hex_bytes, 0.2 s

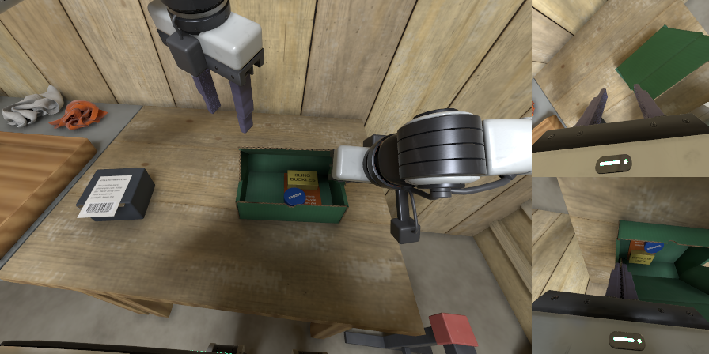R 169 349 300, 3 81 58, -99 -3 10, 2. L -64 220 333, 2 95 31, 81 16 -56, 64. Base. Camera 479, 0 76 65, 100 0 0

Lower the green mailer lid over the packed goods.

800800800800800800F5A96F8DB80D78D77499E309800800800
